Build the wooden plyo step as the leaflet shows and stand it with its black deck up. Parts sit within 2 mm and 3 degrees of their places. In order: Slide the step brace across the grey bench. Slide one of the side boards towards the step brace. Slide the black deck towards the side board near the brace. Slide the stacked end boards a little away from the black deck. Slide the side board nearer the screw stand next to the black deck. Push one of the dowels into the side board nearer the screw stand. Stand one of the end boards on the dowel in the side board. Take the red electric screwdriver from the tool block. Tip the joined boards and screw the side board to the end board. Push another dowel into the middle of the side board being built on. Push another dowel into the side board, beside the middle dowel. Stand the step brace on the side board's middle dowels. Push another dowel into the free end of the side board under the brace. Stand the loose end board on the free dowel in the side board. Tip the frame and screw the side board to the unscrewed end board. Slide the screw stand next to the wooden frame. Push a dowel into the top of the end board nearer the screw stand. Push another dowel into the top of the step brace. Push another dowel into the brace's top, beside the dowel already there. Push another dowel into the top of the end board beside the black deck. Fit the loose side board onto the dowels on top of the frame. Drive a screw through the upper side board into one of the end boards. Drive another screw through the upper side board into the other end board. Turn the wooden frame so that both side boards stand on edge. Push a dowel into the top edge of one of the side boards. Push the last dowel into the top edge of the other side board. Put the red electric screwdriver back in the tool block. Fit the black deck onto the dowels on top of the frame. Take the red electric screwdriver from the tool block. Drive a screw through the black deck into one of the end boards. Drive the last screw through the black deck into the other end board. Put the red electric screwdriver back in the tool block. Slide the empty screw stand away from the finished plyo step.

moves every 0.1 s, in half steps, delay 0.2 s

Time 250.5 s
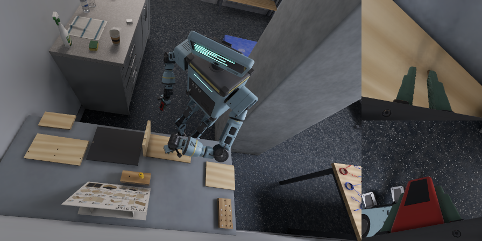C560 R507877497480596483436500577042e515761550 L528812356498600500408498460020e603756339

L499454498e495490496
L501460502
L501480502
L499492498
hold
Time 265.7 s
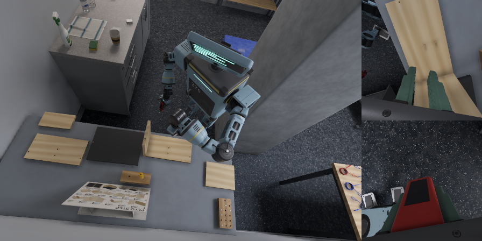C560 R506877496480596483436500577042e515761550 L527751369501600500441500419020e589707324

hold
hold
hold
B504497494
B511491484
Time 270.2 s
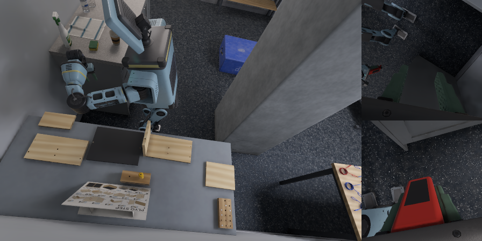C560 R456877563474596502509500600042e500761594 L382751458528596507407529477044e393712382

L513496506518484449500
L511494505520484449500
L511492505520484449500
L508490507518484449500
L508490507518484447500
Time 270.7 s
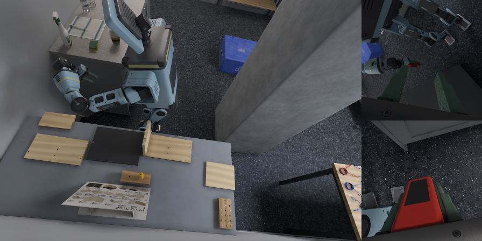C560 R456877563474596502509500600042e500761594 L385749459567568529437573473044e395722382

L506490506520484448500
L505492504520484448500
L505490504518486447500
L503490503518488447500
L501490502518488447500
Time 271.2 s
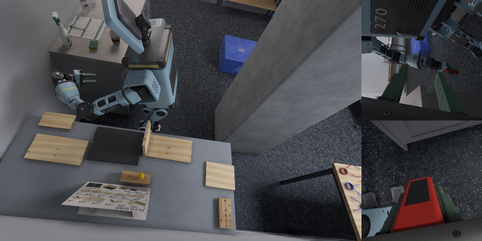C560 R456877563474596502509500600042e500761594 L387746461585522548485597483044e398734383

L499492502516488446500
L496492501516490446500
L492494500518490447500
L488496498518490447500
L485498495517492445500
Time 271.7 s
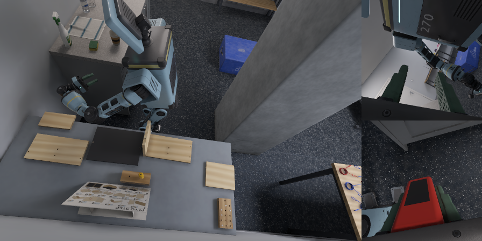C560 R456877563474596502509500600042e500761594 L386744461577470556536593501044e405747385

L481498494519492445500e529538507
L477502493518492447500e530538505
L474506490518494447500e535542509
L471510487519494445500e537542509
L466512488521492446500
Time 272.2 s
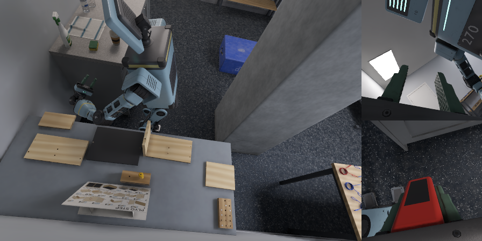C560 R456877563474596502509500600042e500761594 L380744458546428552577561518044e414759387

L465520485520492448500
L463526483520494448500
L460532480521492446500
L458538479521492446500
L459544477522492448500
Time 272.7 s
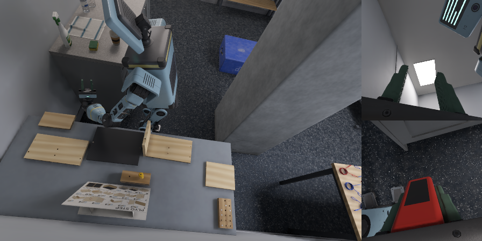C560 R456877563474596502509500600042e500761594 L370749454504408538594516530044e423767390

L459550475522492448500
L460560473523492446500
L460564473524492449500
L461572469524490449500e536520511
L464578468523490446500e538518507
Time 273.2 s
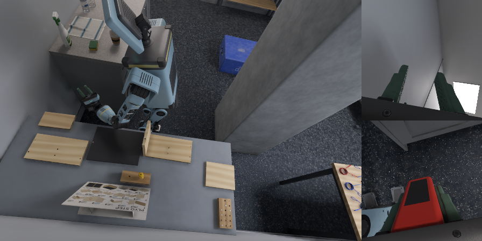C560 R456877563474596502509500600042e500761594 L358766446451414515584458534044e437777394

L470582468524490449500e539518510
L473586467524490449500e538516514
L475594465524488449500e538514514
L479592464525488451500e533512514
L484600462528486450500e533512514
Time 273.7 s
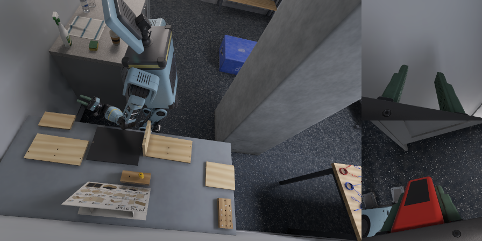C560 R456877563473596502509500600042e500761594 L350789437415447491549417525044e447781397

L491598462529486452500e531510516
L497598461529484454500e528508517
L497590461525484458500
L484560470517490472500
L471526479508496488500
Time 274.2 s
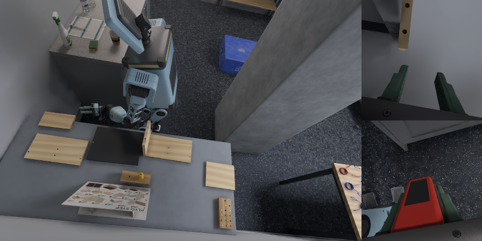C560 R456877563474596502509500600042e500761594 L348814427405489472509401506044e453784401

L476508489504498495500
hold
hold
hold
L501500498
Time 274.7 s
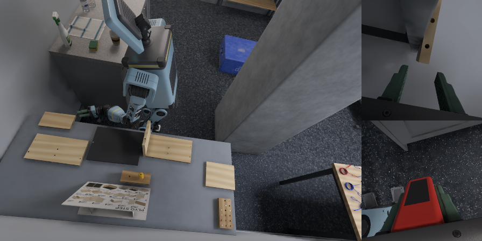C560 R456877563474596502509500600042e500761594 L343820424405500469500400500044e452784403

hold
hold
hold
L501500498
hold
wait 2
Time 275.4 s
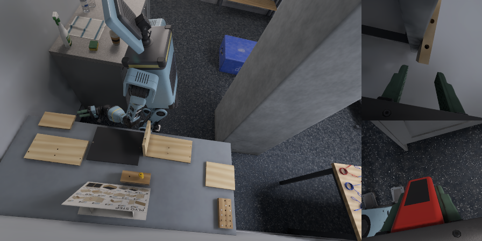C560 R456877563474596502509500600042e500761594 L344820423405500469500400500044e452784403

L487500488500496500500
L473498473500494500500
L456498472
L447500475
L448498480
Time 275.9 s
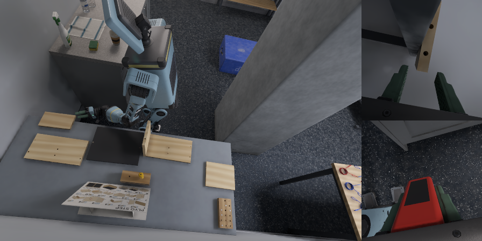C560 R456877563474596502509500600042e500761594 L338820419406500466500400500044e448783403

L451498481
L460500486
L471500491500500500500
L487500496
hold
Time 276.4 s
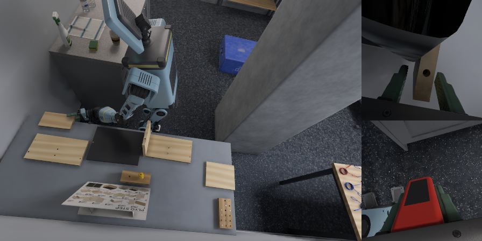C560 R456877563474596502509500600042e500761594 L326820414406500466500400500044e437779406

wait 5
L499500502
hold
hold
hold
L500500500500500500460
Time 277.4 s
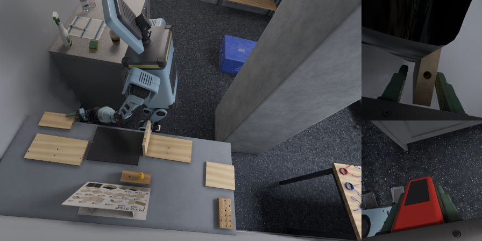C560 R456877563474596502509500600042e500761594 L326820415406500466500400500044e436779406

L500500500500500500460
L500500500500500500462
hold
hold
hold
L500492500
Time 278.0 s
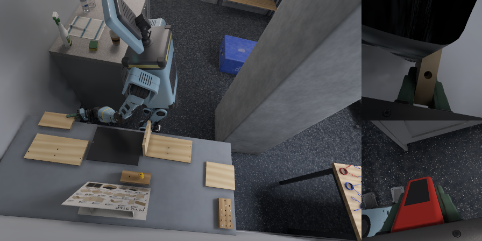C560 R456877563474596502509500600042e500761594 L326820415406500466500400500018e436779406

L502480501
L502466501e512502483
L502456501e513504479
L500450500
L502460501
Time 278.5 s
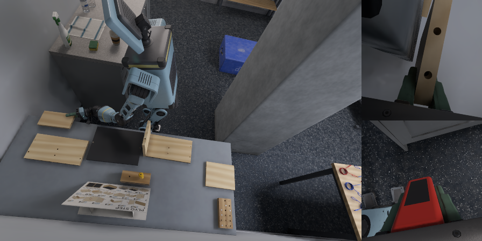C560 R456877563473596502509500600042e500761594 L325813415406501466499400499018e439780403

L500468500
hold
L501496498
hold
L500498500499500504500
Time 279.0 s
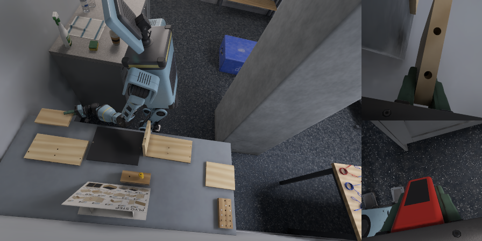C560 R456877563474596502509500600042e500761594 L326808415406501466499400500018e442780401

hold
hold
hold
R489488482499498502500 L490480512491508503500
R477478459499494502500 L479462521482518503500
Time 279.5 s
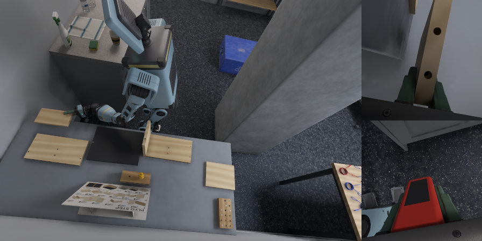C560 R456877563474596502509500600042e500761594 L326808415406500466500400500018e441780401

R464466439501492504500 L473452519478524504500
R455456428500492506500 L474452515477524506500
R452448423498494506500 L477452506475524507500
R454444423496494505500 L480452496473524506500
R456440424494496505500e478514491 L485456481473522506500
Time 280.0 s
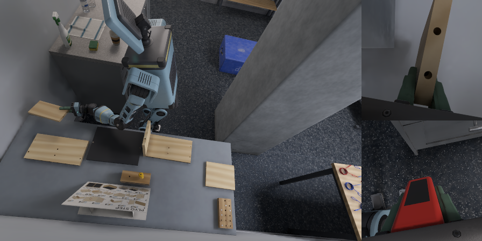C560 R447869548470595500503501600042e499763593 L319797419401493485504401517018e439778395

R458438425493498504500 L487456469473520506500e490468430
R459434427491500503500 L489458455474520504500
R461432430489502503500 L490460445474522503500
R462428432487502502500 L493464439473520500500
R462424434485504500500 L494458436471520498500
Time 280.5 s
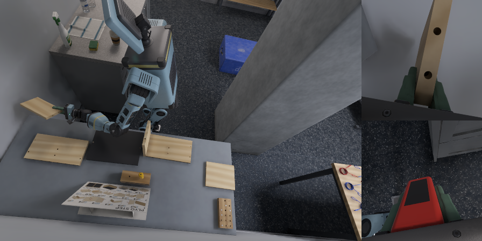C560 R435850526467594493501508600042e493768588 L315784410401490513515410541018e436768372

R464422439485504500500 L498456439472520496500
R463418443485504500500e469514484 L498454443473518494500
R461414450485506500500e462512486 L502452451473516492500
R458414460485504500500 L504448459473514492500
R455412470487502500500 L509448469471514491500
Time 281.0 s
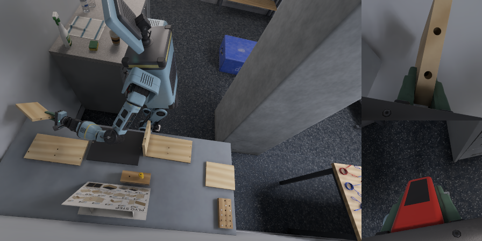C560 R425830510467593482505520598042e487771585 L314774396405501531519422559018e436754355

R450410479491502502500 L512446481470514489500e516466469
R444410491494502505500 L516444488470510489500
R441414503496500507500 L521444494471508491500
R439414515499498510500 L525440499471508493500
R439418523503498511500 L529442507469508493500
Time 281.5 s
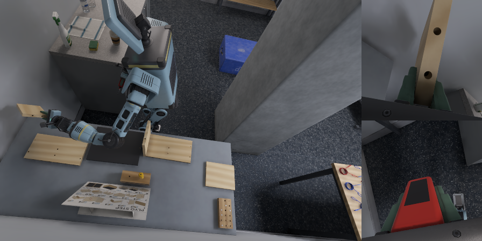C560 R412806504465590475506529595042e475774581 L317760389411523540519439577018e439742345

R436422531505498512500e440476513 L534444512469506493500
R436424537507496512500e442470518 L536446519468506495500
R436422545508498515500e449466522 L540444527466506494500
R439424548510498516500 L546446533469506493500
R443426552510498516500 L550446540469506493500
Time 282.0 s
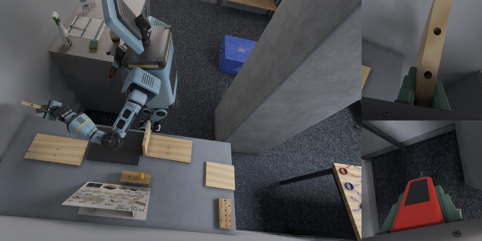C560 R393782514454586478500525597042e457767584 L328744393418546534520467592018e440730339

R447428557510498516500 L551448547469506493500
R448426561510500516500 L552448557471506493500
R451428565510500516500 L551452559473508494500
R456430568512500514500 L543464551478508496500
R462430570512500514500 L529476536486506498500
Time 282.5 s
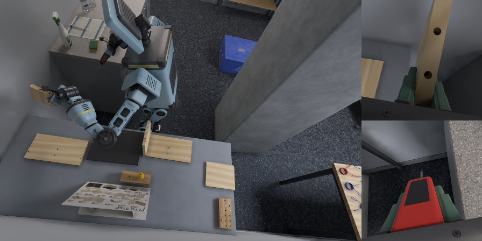C560 R378761530442580485496515599042e448756592 L342730407424561521523495597018e431726341

R465430573512502516500 L514488521494502498500
R468432578510502516500
R473438582510504514500
R478440585511506512500
R485446590509506513500
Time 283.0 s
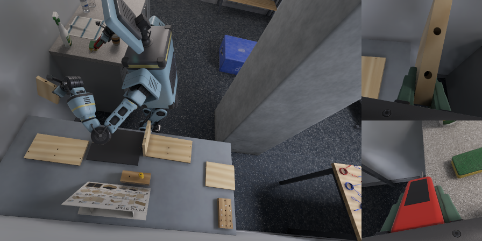C560 R368743551432573495496504600042e450743603 L346727411426564519525501597018e426725344

R490454595505508512500
R496468597503510509500
R499478594502512509500
R502490576500512508500
R505498554501510504500
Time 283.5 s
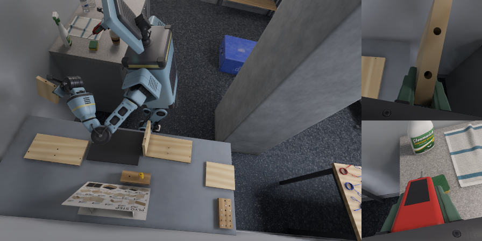C560 R366732577425566504504500600042e463733612 L346727412426564519525501597018e426725344

R504500528
R502498509499502502500
hold
R501498498500500500500
hold
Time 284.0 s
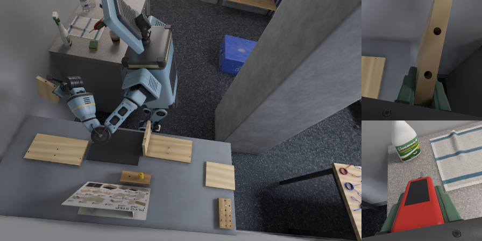C560 R366732584424564507509500600042e469731614 L346727411426564519525501597018e426725344

hold
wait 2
B499500503
B498501510
B497501521
B496502533
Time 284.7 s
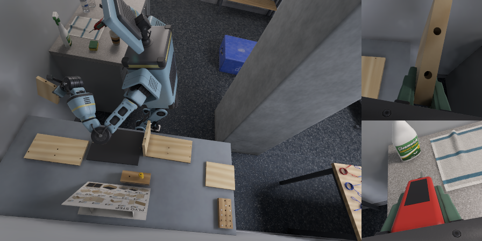C560 R365732583424564506508500600042e467731614 L347727411426564518525501597018e428725343

B494502543
B492503552
B491503559
B491504566
B490504571
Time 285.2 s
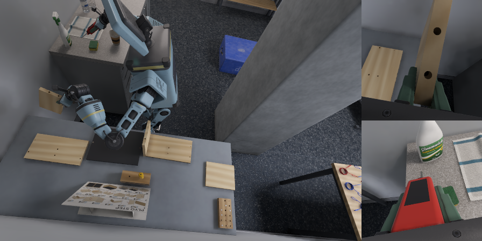C560 R354732566424564496495500600042e452731610 L359727392424564508511501599018e448725336

L500498500 B489504575
B489503576
B489503576
B489504575
B490504571
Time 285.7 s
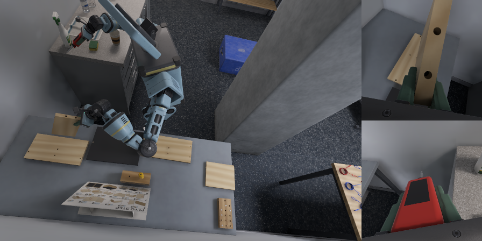C560 R339732520428564473465500594042e415731589 L396727356425564485481501598018e502725330

B490504566
B491503560
B493502551
B494502542
B495502532
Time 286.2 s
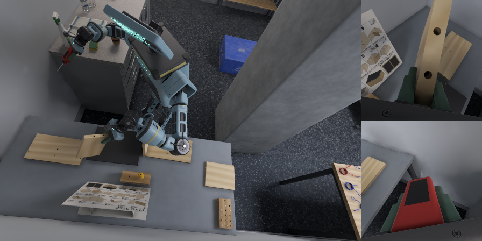C560 R338732480437564456442500582042e394731568 L434727336431564467457501590018e541725337

B497501521
B499501510
B499500506
B498499512
B496498523
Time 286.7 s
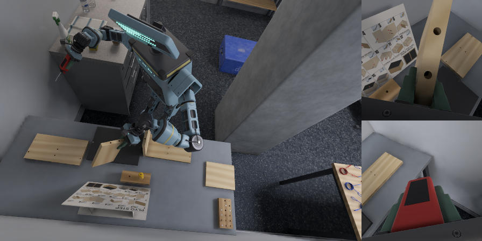C560 R339732466442564451435500576042e389731560 L448727331434564460449501586018e553725341

B494497534
B492497544
B490496553
B489495561
B488494567
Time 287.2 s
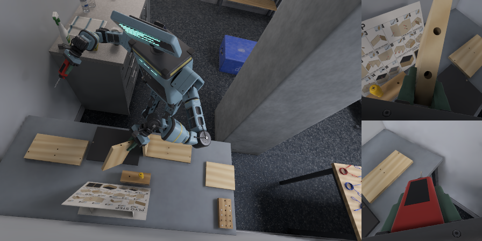C560 R342732450448564444427500568042e379731547 L467727329440564453439501579018e572725354

B488494572
B487494576
B487494577
B487493576
B487493575
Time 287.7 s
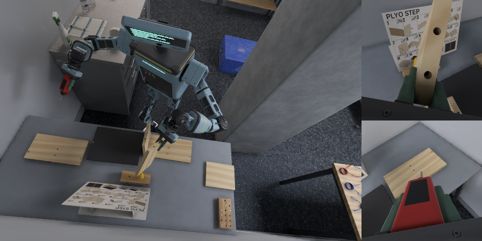C560 R357732415465564432411500546042e366731518 L510727332455564438420501560018e605725386

B487494571
B488495567
B489495561
B491496552
B493496544
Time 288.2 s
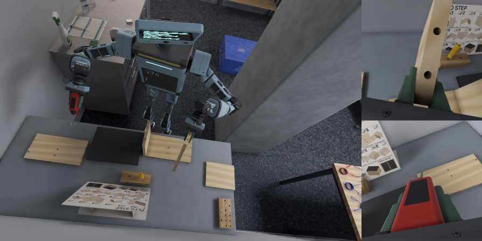C560 R378732388483564425402500522042e361731493 L546727346472564429407501538018e623725417

B494497533
B496498523
B498499512
hold
hold
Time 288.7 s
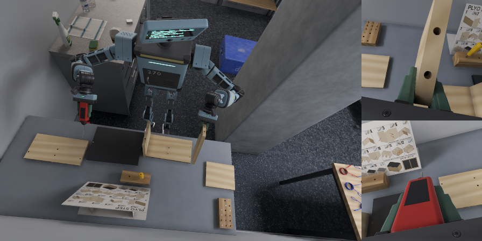C560 R394732374495564424400500506042e361731475 L567727359483564425403501522018e632725442

L480514504504498499500 B500500500
L457532509513496498500
L437546512518496498500
L423554514522494497500
L416562516525494496500
